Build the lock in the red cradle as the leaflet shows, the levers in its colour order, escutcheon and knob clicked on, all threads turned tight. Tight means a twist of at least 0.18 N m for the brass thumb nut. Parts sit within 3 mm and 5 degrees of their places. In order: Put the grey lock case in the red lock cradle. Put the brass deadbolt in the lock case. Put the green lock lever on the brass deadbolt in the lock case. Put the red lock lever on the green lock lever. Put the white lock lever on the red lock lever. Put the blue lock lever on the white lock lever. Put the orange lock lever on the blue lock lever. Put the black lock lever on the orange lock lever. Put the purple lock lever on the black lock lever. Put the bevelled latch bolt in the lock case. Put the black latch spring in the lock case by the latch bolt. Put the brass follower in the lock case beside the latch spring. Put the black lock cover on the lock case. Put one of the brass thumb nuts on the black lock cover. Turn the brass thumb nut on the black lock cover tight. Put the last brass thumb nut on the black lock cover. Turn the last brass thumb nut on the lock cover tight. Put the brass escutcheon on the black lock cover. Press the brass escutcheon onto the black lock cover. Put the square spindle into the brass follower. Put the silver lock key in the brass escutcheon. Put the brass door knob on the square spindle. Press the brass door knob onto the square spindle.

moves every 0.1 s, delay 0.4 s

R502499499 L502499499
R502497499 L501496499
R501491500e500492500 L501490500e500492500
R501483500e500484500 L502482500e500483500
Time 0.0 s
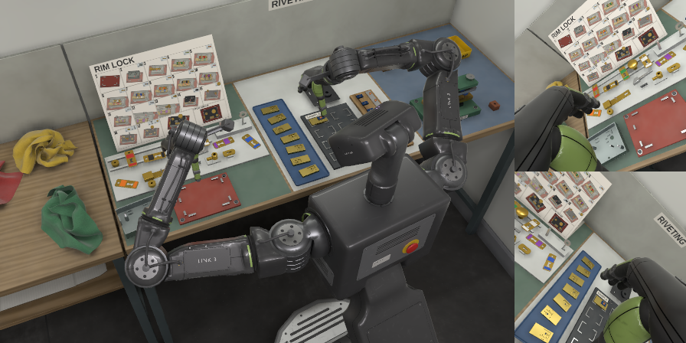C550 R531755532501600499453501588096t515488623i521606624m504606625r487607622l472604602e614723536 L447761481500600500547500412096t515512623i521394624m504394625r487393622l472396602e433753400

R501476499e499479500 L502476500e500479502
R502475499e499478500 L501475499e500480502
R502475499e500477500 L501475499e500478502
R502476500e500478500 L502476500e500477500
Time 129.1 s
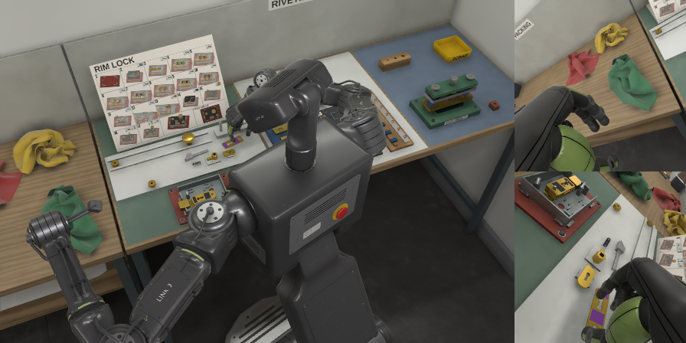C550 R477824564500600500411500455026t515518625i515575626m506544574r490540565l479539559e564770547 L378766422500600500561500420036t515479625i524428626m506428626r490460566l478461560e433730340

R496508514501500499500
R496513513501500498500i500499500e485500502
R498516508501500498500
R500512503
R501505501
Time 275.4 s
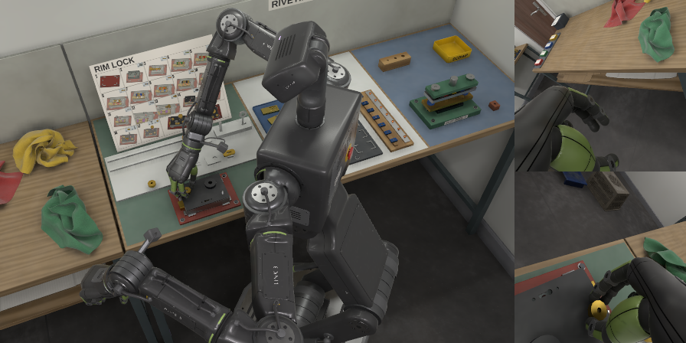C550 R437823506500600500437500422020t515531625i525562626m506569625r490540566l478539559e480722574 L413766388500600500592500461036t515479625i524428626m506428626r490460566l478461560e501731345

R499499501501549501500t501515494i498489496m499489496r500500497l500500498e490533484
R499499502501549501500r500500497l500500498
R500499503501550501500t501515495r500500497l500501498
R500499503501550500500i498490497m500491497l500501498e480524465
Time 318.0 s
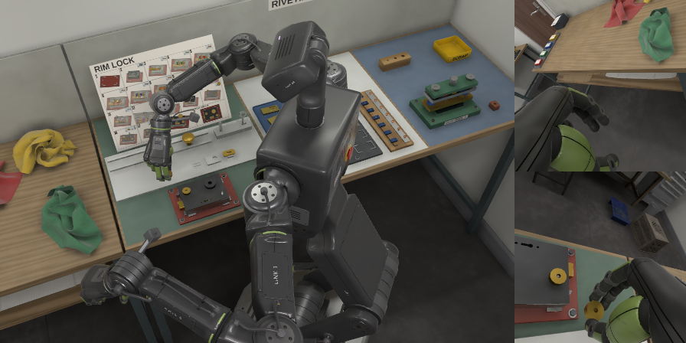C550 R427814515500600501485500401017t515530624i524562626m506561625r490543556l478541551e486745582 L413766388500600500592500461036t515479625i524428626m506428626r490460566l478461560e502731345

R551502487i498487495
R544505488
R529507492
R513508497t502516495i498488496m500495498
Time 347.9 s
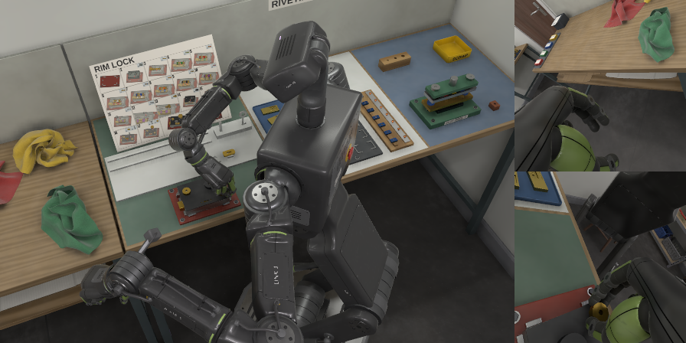C550 R465823506501600500579500439015t515531623i523558625m507564626r490540560l479540554e489762578 L413766388500600500592500461036t515479625i524428626m506428626r490460566l478461560e501731345

R500499502500551501500m498485494r499501499l500501499e539514513
R500499502500549501500e544536501
R500499502501549502500e545549489
R500500503502550502500r500502499l500501499e536547481
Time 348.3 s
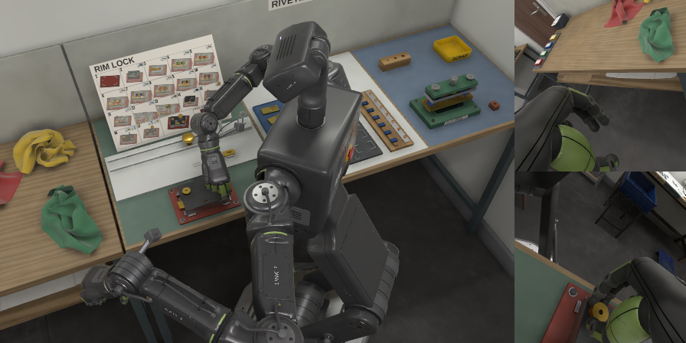C550 R465823506501600500509500400015t515532623i523559625m508565626r491541557l479540552e505763590 L413766387500600500592500461036t515479625i524428626m506428626r490460566l478461560e501731345

R499500503502553501500
R499499504501555501500
R500499504501555501500
R500499504502556501500
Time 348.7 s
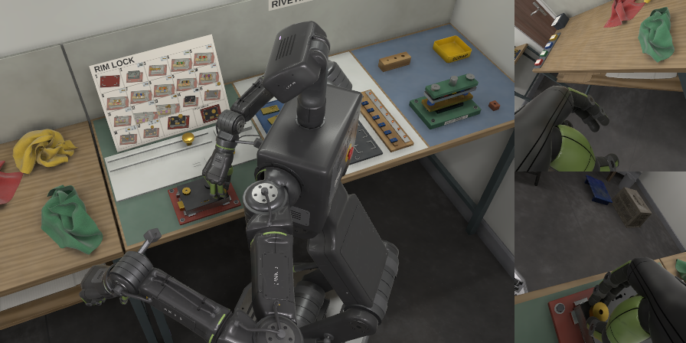C550 R465823505501600499439500421015t515532623i523559625m506565626r490541556l478541551e523780587 L413766387500600500592500461036t515479625i524428626m506428626r490460566l478461560e501731345

R500499504502556501500
R501499504502549500500e489528445
R502499504502528500500e490513469
Rt498517494
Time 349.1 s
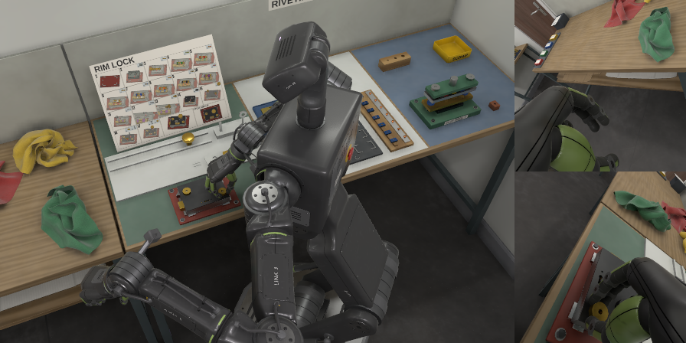C550 R465823505501600498402501479015t516532623i524559625m506564626r490543556l478542551e527794575 L413766387500600500592500461036t515479625i524428626m506428626r490460566l478461560e501731345

hold
hold
R503499503501501499500t498511497i499493498m500492497
Rt499503499i500498499m500498499
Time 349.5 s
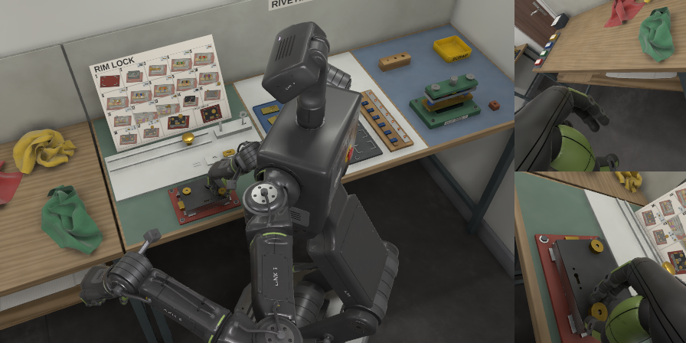C550 R464823505500600499410500544015t518531623i524559625m506563626r490543556l478542551e524806555 L412766387500600500592500461036t515479625i524428626m506428626r490460566l478461560e501731345

R503498503501500500500t500498500i500502500m500501500
R503497503501495500500t500497500i500504500m500503500
R503497503501476500500t499493500i500508500m500507500r500500501l500500501
R502497502501456500500t498491500i499509499m500508499r500498504l500499504
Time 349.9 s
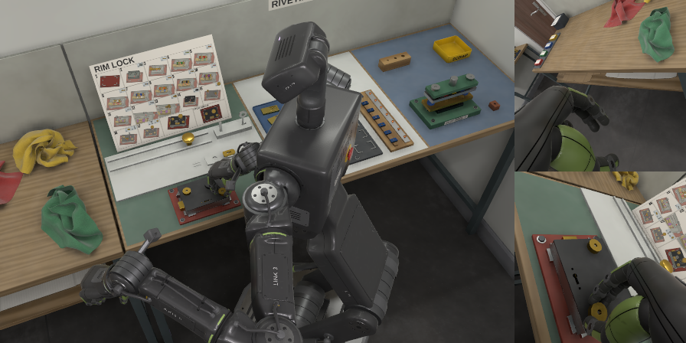C550 R464823505500600499411500545016t518531624i524559625m506563626r490543556l478542551e524806554 L413766388500600500592500461036t515479625i524428626m506428626r490460566l478461560e501731345

R502498501501447500500t498495500i499509499m500505499r500499504l501497504e505465557
R501499501500445500500i499504500r500498507l500499504
R501499501500444499500t499501501i500500501m500499500
R501498501500445500500t499501501r500500504l500500502
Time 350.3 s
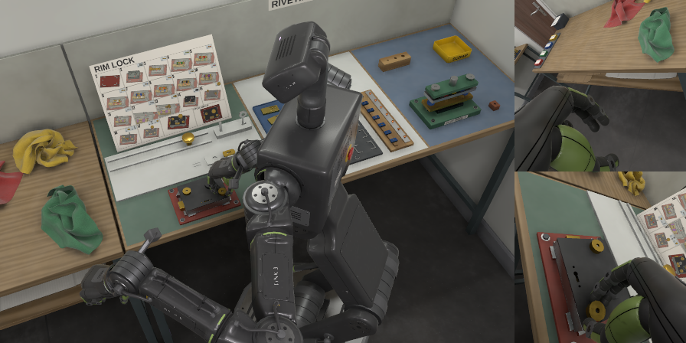C550 R465823506500600500402500522026t518526624i524566625m506568626r490543556l478542551e526801565 L413766388500600500592500461036t515479625i524428626m506428626r490460566l478461560e501731345

R500498501499447500500r500500502
R500498501499448500500r500500502l501500502
R500498501499449500500e464459513
R500498502499450500500l500500502e459464504
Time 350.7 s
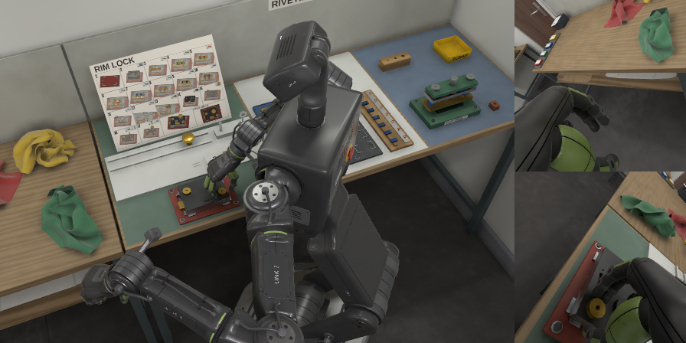C550 R465823506501600501412502453035t516522624i523572625m506572625r490540563l478540555e525787582 L413766388500600500592500461036t515479625i524428626m506428626r490460566l478461560e501731345

R499499503500449500500
R500500501500446500500
R500499501500445500500
R500498500500445499500l501500501
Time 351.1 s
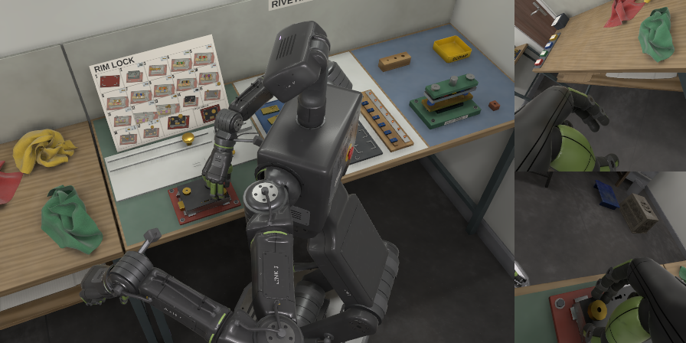C550 R465823506501600501471501404033t515523625i524571626m506571625r490541565l479540557e514771590 L413766387500600500592500461036t515479625i524428626m506428626r490460566l478461560e501731345

R500499500500445499500e458493467
R500499500500445500500
R500499501501445500500
R501500500501445500500e469490465
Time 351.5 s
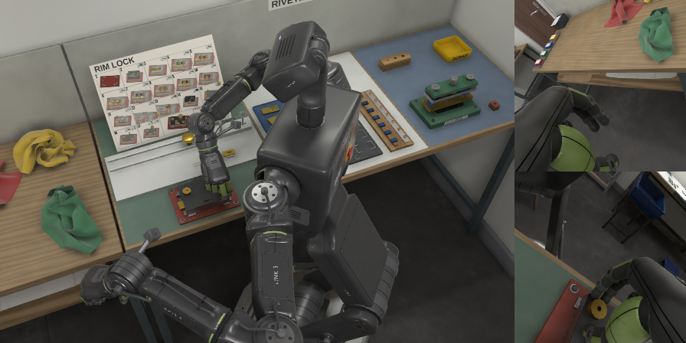C550 R464823507500600501547501412033t515523625i524571626m506571625r490541566l478540559e497766583 L412766388500600500592500461036t515479625i524428626m506428626r490460566l478461560e501731345

R501499500501445500500e470479467
R500499500500445500500e473474469
R500499500500446500500e476470470
R501500500500446500500t500502500i500498500m500499500
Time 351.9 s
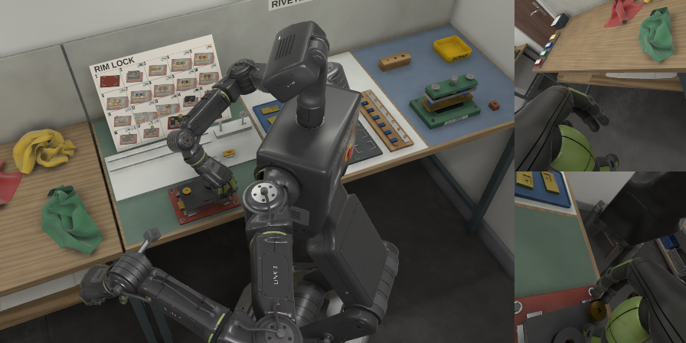C550 R464823506500600500599500485033t515523625i524571626m506571625r490541566l479540559e478762565 L412766388500600500592500461036t515479625i524428626m506428626r490460566l478461560e501731345

R502499500500446500500t500506500i500494500m500495500
R502499499500446500500e493493485
R502499500501461500500t500505500i500494500m500495500e497499492
R501500500501484500500t499500500i500494500m500495500
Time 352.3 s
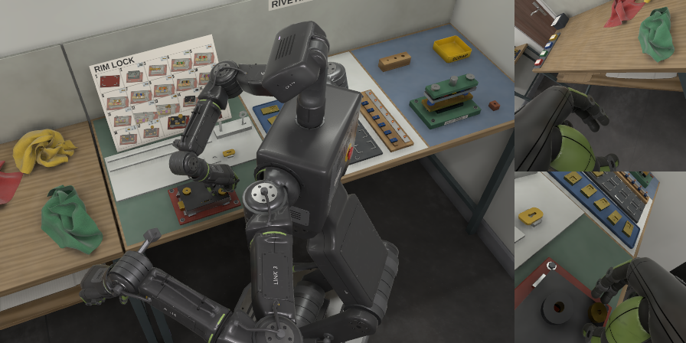C550 R463823506500600500577500564033t515523625i524571626m506571625r490541566l479540559e468751553 L412766388500600500592500461036t515479625i524428626m506428626r490460566l478461560e501731345

R501501500i500494500m500495500
Ri500494500m500495500
R502500501499514500500i500494500m500500499e500501500
R501500501499536500500t500508498i499497499m500497499
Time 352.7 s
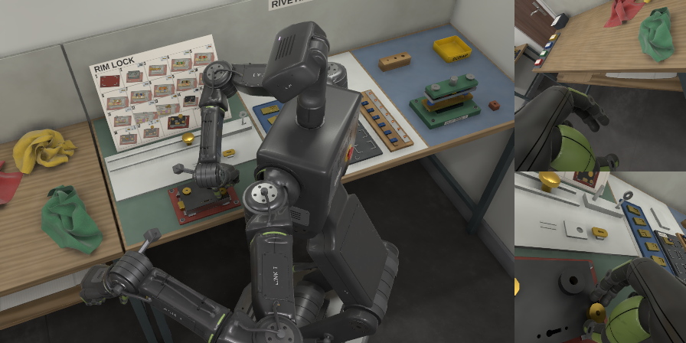C550 R464823506500600500522500598023t516527625i524564626m506565625r490541566l479540559e467749549 L413766388500600500592500461036t515479625i524428626m506428626r490460566l478461560e501731345

R501500501500550500500t501517495i499494497m499494497r500500497l500500498
R501500501500554500500t502521494i498491496m499490496
R501499501500554501500t502521493i498490496m499488495r500500497l501500497
R502499501499554501500t502519494r500500497
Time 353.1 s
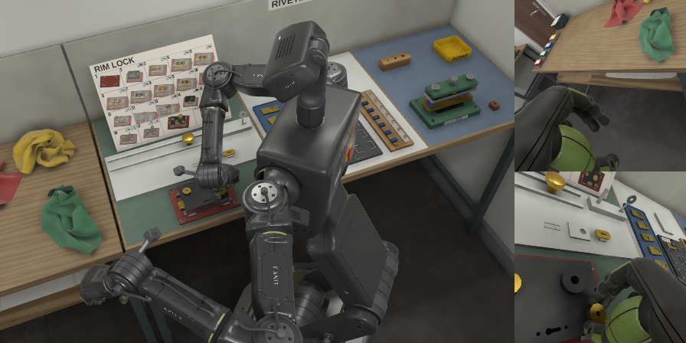C550 R464823506500600500529500596020t515526625i524559626m506563626r490541566l479540559e467749549 L413766388500600500592500461036t515479625i524428626m506428626r490460566l478461560e501731345

R502499501499555501500r500500497l501500498
R501499501500554501500l500500498
R501499501500554501500r500500497l500500498e526507532
R500499501500554501500
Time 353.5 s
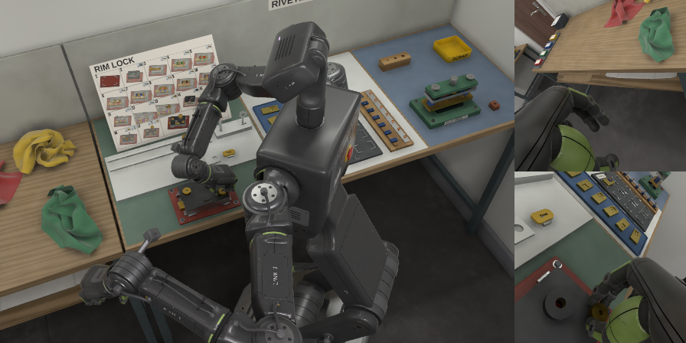C550 R464823506501600501588499547015t515531624i524558625m506564625r490540563l479540557e471756556 L412766388500600500592500461036t515479625i524428626m506428626r490460566l478461560e501731345

R500499501500554501500r500501497l500500498
R500500502500554501500e538503534
R500500502500554502500
R500500502500554502500m500487494r499501499l500501498
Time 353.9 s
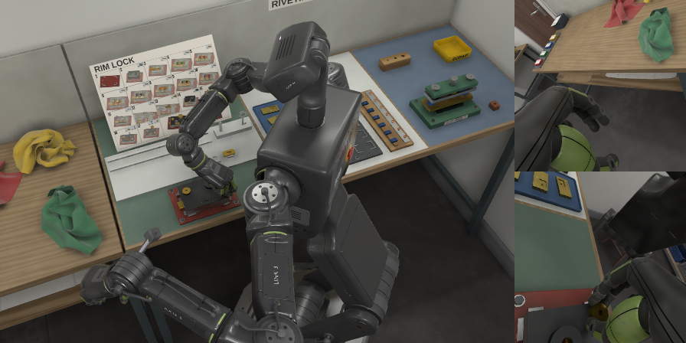C550 R464823506501600500590500456015t515531624i524558625m506564625r490540560l479540554e485762574 L413766388500600500592500461036t515479625i524428626m506428626r490460566l478461560e501731345

R500499502500553502500
R500499502500551501500e539514513
R500500502500550501500t502517495m499486494r500501499l500501499e543535500
R500500502501551501500e545549488
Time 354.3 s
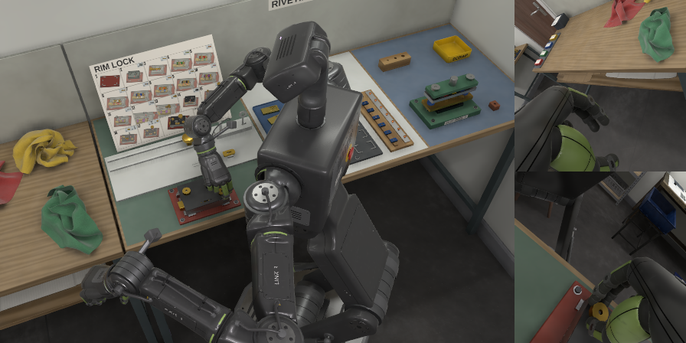C550 R465823506501600500530500404015t515531624i524559625m506564626r490541557l479540553e502763588 L413766387500600500592500461036t515479625i524428626m506428626r490460566l478461560e501731345

R500500503502552501500e536547480
R500500503502553501500
R500500503502555502500
R500500504502556501500
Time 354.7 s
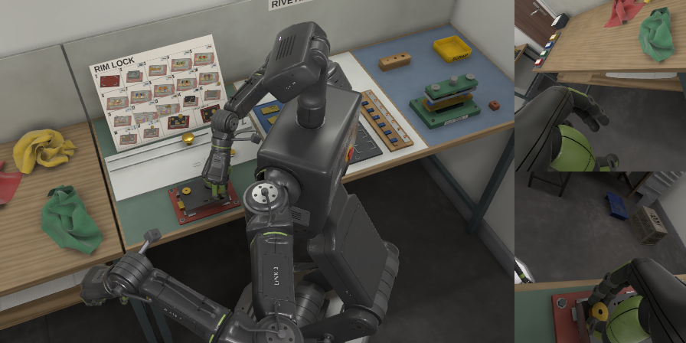C550 R465823505501600499454500411015t515532624i524559625m506565625r490542556l478541551e520776589 L413766387500600500592500461036t515479625i524428626m506428626r490460566l478461560e501731345

R500499504501555501500
R500499504501555501500
R501499503502547500500t499517494r500501500e489527446
R502499503502526500500
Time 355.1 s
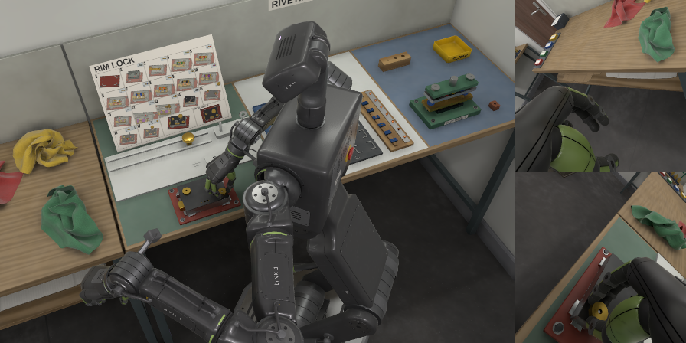C550 R465824505501600499404501471015t516532624i524559626m506564625r490542556l478542551e527795574 L413766387500600500592500461036t515479625i524428626m506428626r490460566l478461560e501731345

hold
hold
hold
R503499503501501499500t498511497i499493498m500492497
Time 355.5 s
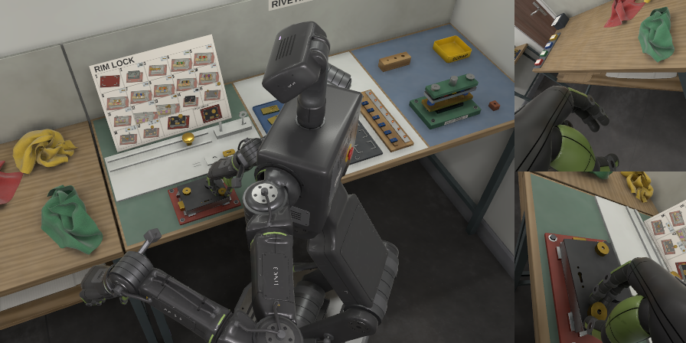C550 R464824505500600499407501538015t517531624i524559626m506563625r490543556l478542551e526805556 L413766387500600500592500461036t515479625i524428626m506428626r490460566l478461560e501731345

Rt500502500i500499500m500499500
R503498503t500498500i500502500m500502500
R503497503501496500500t500496500i499504500m500504500
R502497502501478500500t499492499i499510499m500507499r500499501l500499501
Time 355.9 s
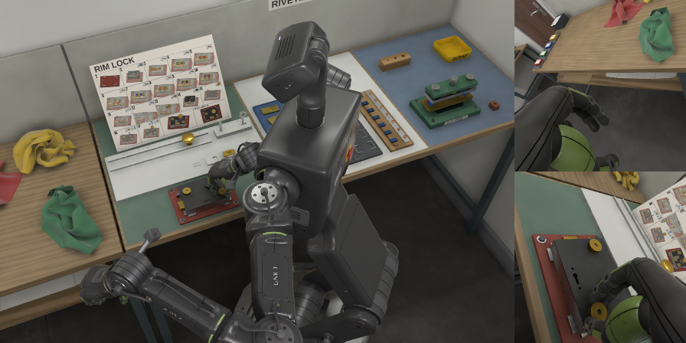C550 R464824505500600499410500544015t517531624i524559626m506563625r490543556l478542551e525806554 L413766388500600500592500461036t515479625i524428626m506428626r490460566l478461560e501731345

R501498501501459500500t498492500i499510499m500507500r500500503
R501498501501451500500t498496500i499509499m500503500r500499504l500499504e504469554
R502498501500449500500i500503500r500497505
R502499501500449500500i500499500r500498506l501499506
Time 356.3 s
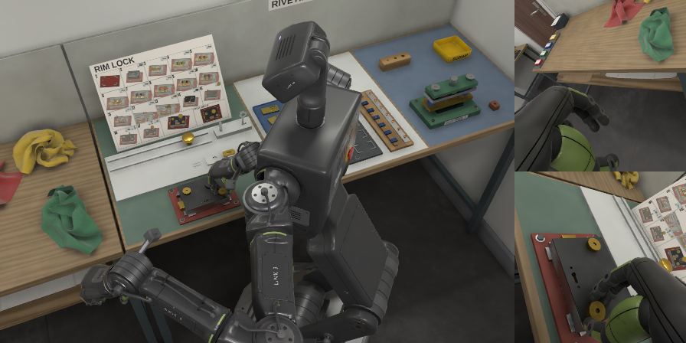C550 R465823505500600499408501539022t517528624i525564626m506566625r490543556l478542551e526804558 L413766388500600500592500461036t515479625i524428626m506428626r490460566l478461560e501731345

R501499501500449500500r500500504l501500503
R500498501499449500500r500501503l500500503
R500498501499449500500r500500502l500500502
R500499502500449500500
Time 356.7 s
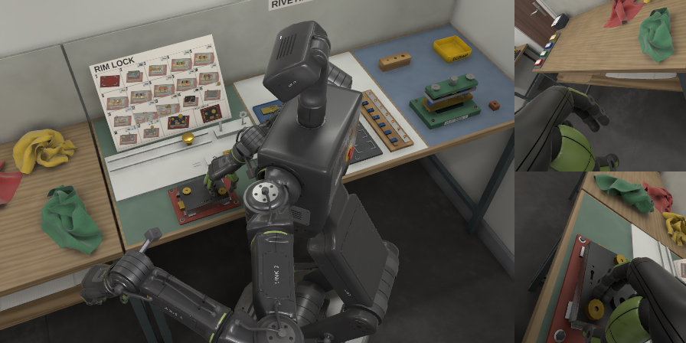C550 R465823506501600501405501469034t515522624i524573625m506571625r490541561l478540554e527790580 L413766388500600500592500461036t515479625i524428626m506428626r490460566l478461560e501731345

R499499502500449500500
R499498501499449500500
R500499501499448500500l501499501
R500499500500449500500
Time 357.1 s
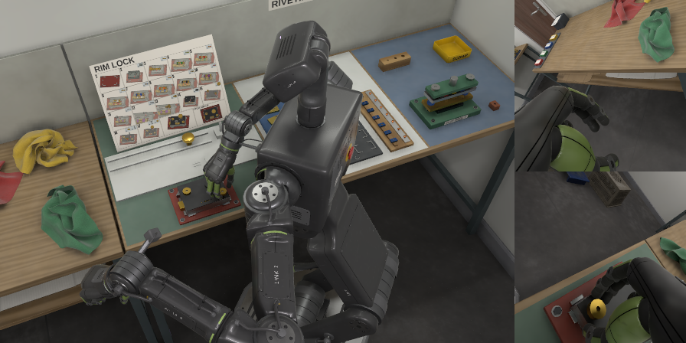C550 R465823506501600501445501417033t515523624i524571625m506571625r490541565l478540558e521778588 L413766388500600500592500461036t515479625i524428626m506428626r490460566l478461560e501731345

R500499500500449499500
R500499500500449499500
R500499501500450500500
R501499501500450500500
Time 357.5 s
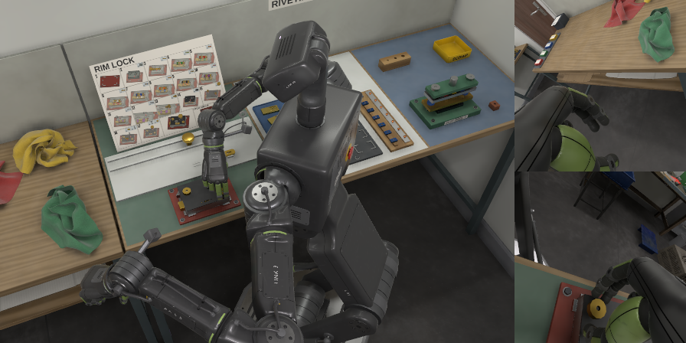C550 R464823507500600501527501404033t515523624i524571625m506571625r490541566l479539559e502771584 L412766388500600500592500461036t515479625i524428626m506428626r490460566l478461560e501731345

R501499500500454500500
R500499500501471500500
R501499501501490500500
R501499501
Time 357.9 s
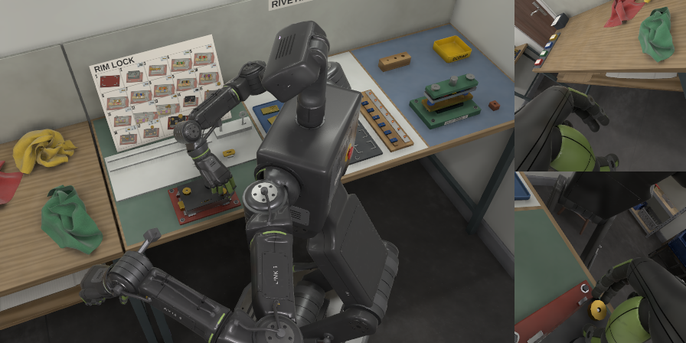C550 R464823507500600500586500449033t515523624i524571625m506571625r490541566l479539560e486769571 L412766388500600500592500461036t515479625i524428626m506428626r490460566l478461560e501731345

hold
R501500500
R501501498
R502502497t500505500i500496500m500495500
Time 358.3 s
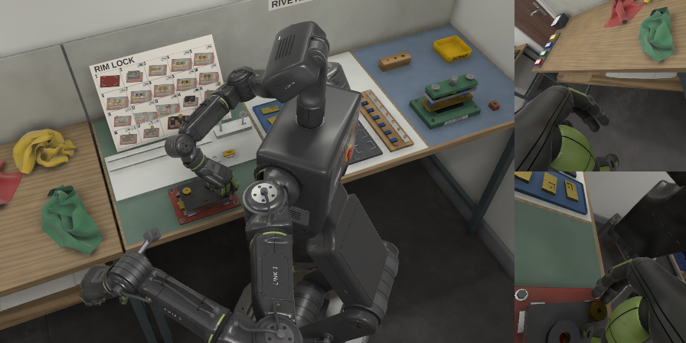C550 R464823506501600500598500482033t515523624i524571625m506571625r490541566l479539560e482767566 L412766387500600500592500461036t515479625i524428626m506428626r490460566l478461560e501731345

R502502498
Ri500496500m500495500
Rt500505500i500495500m500495500
Rm500495500
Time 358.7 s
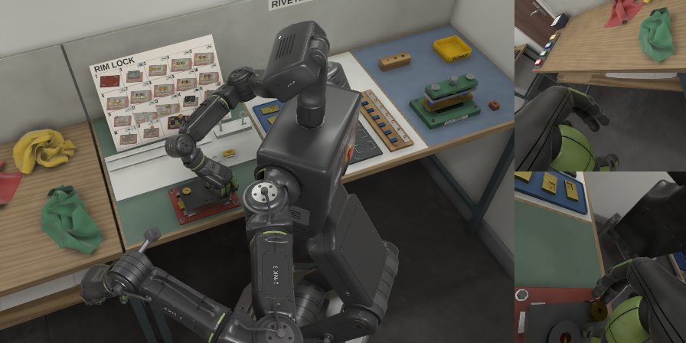C550 R464823506501600500598500482033t515523624i524571625m506571625r490541566l479539560e482768566 L412766388500600500592500461036t515479625i524428626m506428626r490460566l478461560e501731345

Rt500505500i500495500m500499500
Rt499500500i500498500m500501500
Rt500509498i499497499m500496498r500500499l500500499
R500501501500501500500t501517495i499493498m499491497r500500497l500500497
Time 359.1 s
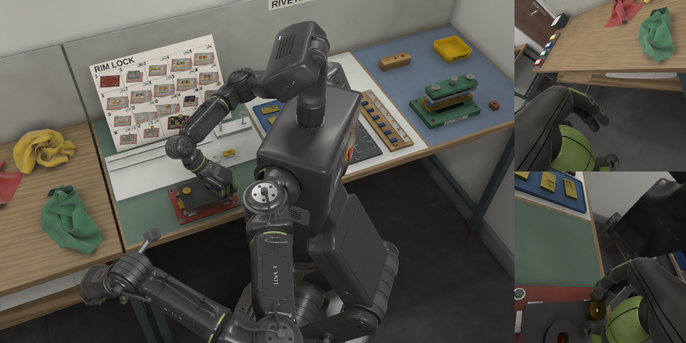C550 R464823505500600500598500482024t515527625i524566625m506565625r490541566l479539560e482768565 L412766388500600500592500461036t515479625i524428626m506428626r490460566l478461560e501731345

R501500501500508500500t502523492i498489496m499488495l501500497
R501500501500515500500r500500497
R502500501500518500500t503522492i498488496m500488495r500500497l501501497
R502500501499518501500
R502500501499518501500r500500497e510501512
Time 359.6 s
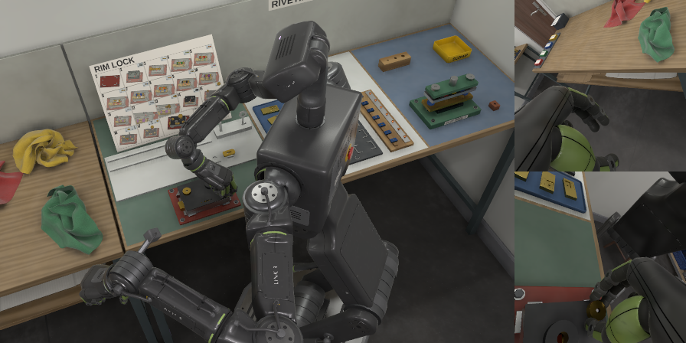C550 R464824505500600501597500477018t515531624i524564625m506563625r490541563l479539557e482768566 L412766388500600500592500461036t515479625i524428626m506428626r490460566l478461560e501731345

R502500501500518500500r500500497l500500498
R502500501500518500500
R502500501500518500500m499489496r500501497l500500498
R502500501500518500500
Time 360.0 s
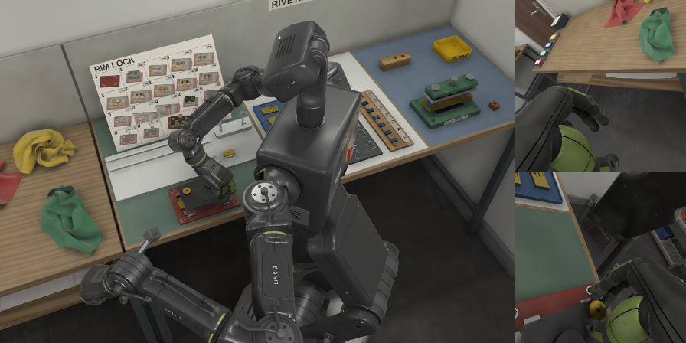C550 R464824506500600500589500455017t514531624i524563625m506563625r490540561l479540555e486770570 L412766388500600500592500461036t515479625i524428626m506428626r490460566l478461560e501731345

R502500501500518500500
R502500500500518500500t505522493r499501499l500501499
R502500500499519501500
R502500500499519501500
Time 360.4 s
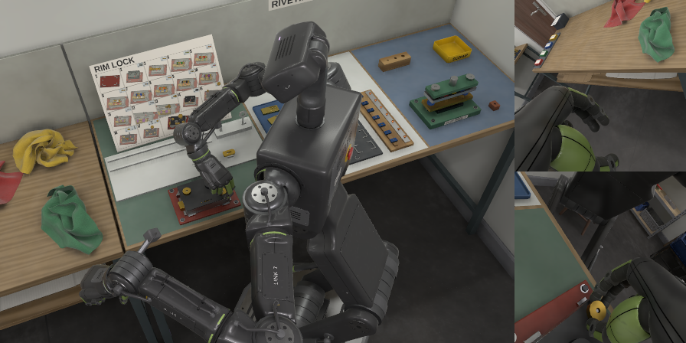C550 R464824506500600501571500430017t514531624i524563625m506563625r491541557l479540552e492771576 L412766388500600500592500461036t515479625i524428626m506428626r490460566l478461560e501731345

R502500500500518500500t505522492r500501499l500501499
R502500500500518500500
R502500500500518500500
R503500500499518500500
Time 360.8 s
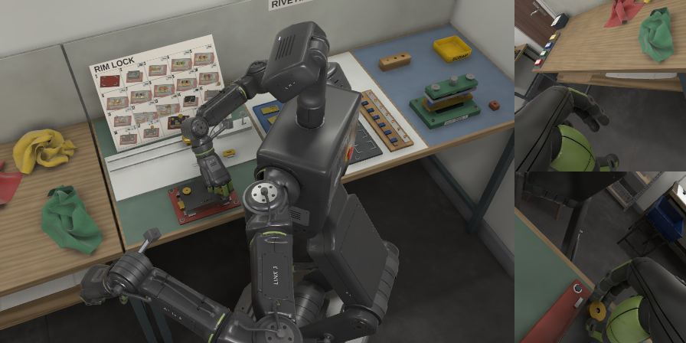C550 R464824506500600500549500413017t514530624i524563625m506562625r490542557l479541551e499772581 L412766388500600500592500461036t515479625i524428626m506428626r490460566l478461560e501731345

R503500500499518500500e514499508
R502500500500518500500
R502500499500518501500
R502500499500518501500
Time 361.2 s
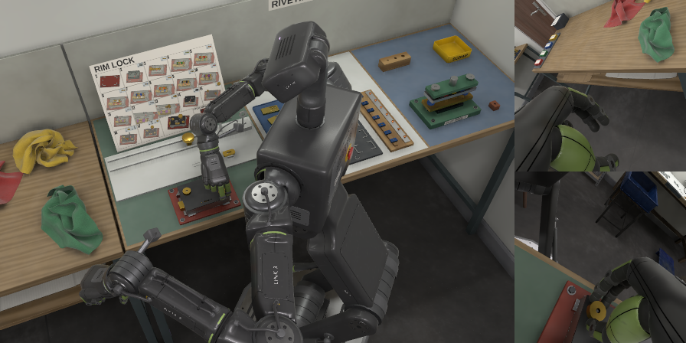C550 R464824506500600501527500404017t514530624i524562625m506562625r490543556l478542551e503773583 L412766388500600500592500461036t515479625i524428626m506428626r490460566l478461560e501731345

R501500500500518500500t507523492i499492497
R500500500500518500500
R501500500500519500500
R501500500500519500500
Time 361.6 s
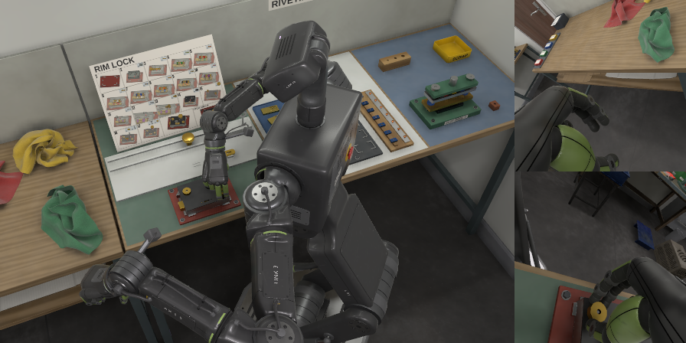C550 R465824505500600500500500400016t514530624i523560624m506563625r490543556l478542551e509772587 L413766388500600500592500461036t515479625i524428626m506428626r490460566l478461560e501731345

R500499500500518501500
R500499500500518501500
R500500500500519500500t504523492i499495499m500487495
R500500501500519500500
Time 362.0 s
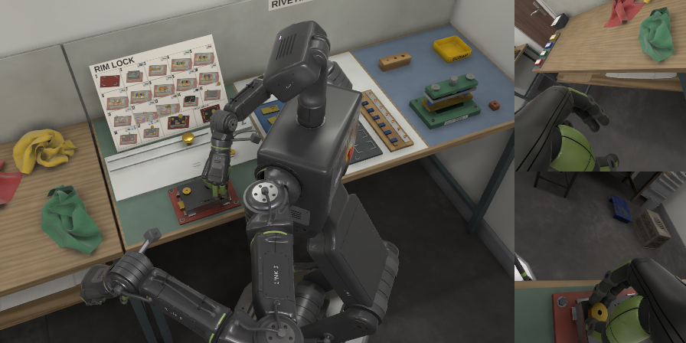C550 R465824505501600500469501405015t516531624i524559624m506563625r490543556l478542551e516774589 L413766388500600500592500461036t515479625i524428626m506428626r490460566l478461560e501731345

R501500501500519500500
R501500501500518500500
R500500501500518500500
R500500501500519500500t508522492m498486494
